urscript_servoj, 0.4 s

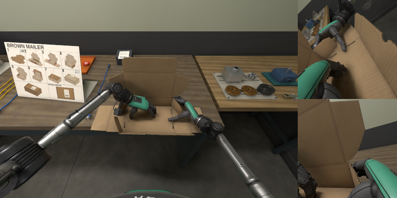R joints 0 23 -13 86 115 -28 -44, 500 -120 28, 29 84 -46, 91 -9 40, 96, tips 27 -9 124, 22 106 124, 4 106 125, -13 107 122, -28 104 102. L joints 37 25 -46 84 70 -68 -52, 462 32 15, 1 -2 -100, -10 99 -2, 96, tips 16 9 123, 21 -106 124, 3 -107 125, -12 -107 121, -28 -104 102. Torso joints 355. Base. Head 0 46. Camera 91 -1 552, 68 0 -74, 0 -100 0
servoj([0.0028, 0.3966, -0.2200, 1.5040, 2.0128, -0.4891, -0.7751]) # right
rq_move(0) # right
set_thumb([0.027, -0.009, 0.124]) # right
set_index([0.022, 0.106, 0.124]) # right
set_middle([0.004, 0.106, 0.125]) # right
set_ring([-0.013, 0.107, 0.122]) # right
set_little([-0.028, 0.104, 0.102]) # right
servoj([0.6466, 0.4362, -0.8081, 1.4605, 1.2210, -1.1923, -0.9033]) # left
rq_move(0) # left
set_thumb([0.016, 0.009, 0.123]) # left
set_index([0.021, -0.106, 0.124]) # left
set_middle([0.003, -0.107, 0.125]) # left
set_ring([-0.012, -0.107, 0.121]) # left
set_little([-0.028, -0.104, 0.102]) # left
set_torso([0.355])
set_base([0.000, 0.000, 0.0000])
set_head([-0.0014, 0.7987])

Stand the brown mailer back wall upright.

servoj([0.0033, 0.3683, -0.2154, 1.4798, 2.0108, -0.5083, -0.8334]) # right
set_thumb([0.006, -0.014, 0.120]) # right
set_index([0.023, 0.098, 0.127]) # right
servoj([0.6519, 0.4248, -0.8208, 1.4355, 1.2099, -1.1973, -0.8989]) # left
set_thumb([0.016, 0.008, 0.123]) # left
set_middle([0.004, -0.111, 0.126]) # left
